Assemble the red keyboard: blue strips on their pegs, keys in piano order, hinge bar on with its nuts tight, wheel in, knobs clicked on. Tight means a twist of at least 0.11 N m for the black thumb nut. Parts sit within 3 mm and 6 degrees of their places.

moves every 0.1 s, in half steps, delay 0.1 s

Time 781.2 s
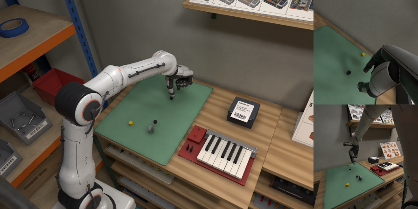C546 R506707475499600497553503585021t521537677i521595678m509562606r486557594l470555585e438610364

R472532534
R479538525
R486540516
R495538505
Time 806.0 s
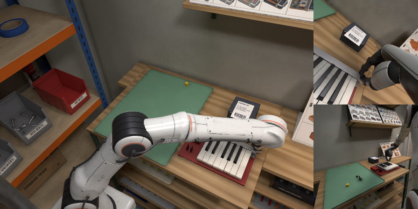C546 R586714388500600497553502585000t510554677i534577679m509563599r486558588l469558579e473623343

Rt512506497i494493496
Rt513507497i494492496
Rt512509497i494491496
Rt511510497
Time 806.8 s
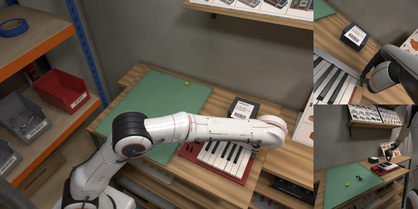C546 R586714388500600498553502585004t523548677i523583679m509563599r486558588l469558579e474623343

Rt496497499i502503499
Rt490500500i509500500
Rt485505500i513496500
Rt486508500i513493500
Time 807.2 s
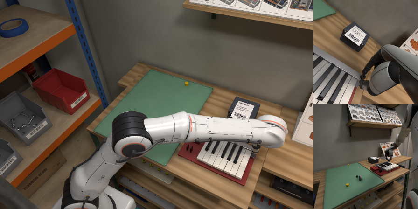C546 R586714388500600497553502585007t514546676i531585679m509563599r486558588l469558579e474623343

Rt493509500i506492500
Rt502510500i499491499
Rt509511499i495488498
Rt511507499i495491497
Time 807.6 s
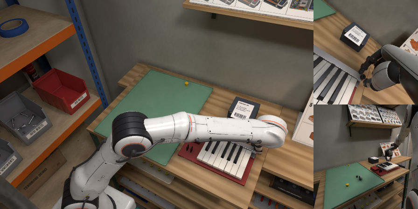C546 R586714388500600497553502585000t508555677i536577679m509563599r486558588l469558579e474623343

Ri496493497
Rt510505499i496493497
Rt510506498i495493497
Rt511506498i494493497
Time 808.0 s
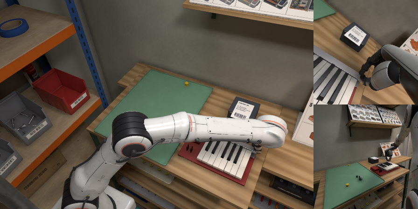C546 R586714388500600498553502585000t510554677i534577679m509563599r486558588l469558579e474623343

Rt512507497i494492496
Rt513508497i495491496
Rt512510497i496490496
Rt510511497
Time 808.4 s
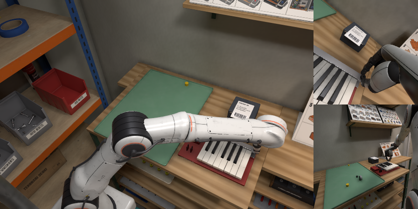C546 R586714388500600498553502585001t517550676i526581679m509563599r486558588l469558579e474623343

Rt504500500i497500500
Rt503497500i499502500
Rt502495500i499504500
Rt499496499i501503499
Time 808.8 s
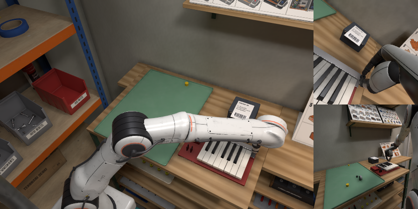C546 R586714388500600498553502585005t523547677i522584679m509563599r486558588l469558579e474623343

Rt492499499i506501499
Rt486503500i512497500
Rt485507500i514494500
Rt491508500i509493500
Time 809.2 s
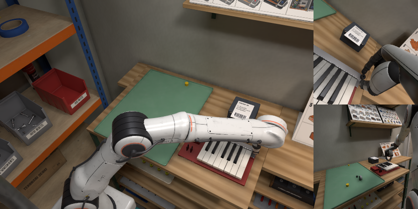C546 R586714388500600497553502585007t513546676i532584679m509563599r486558588l469558579e474623343

Rt499509499i501492499
Rt506511499i495489498
Rt509511499i494488497
Rt509506500i496492498
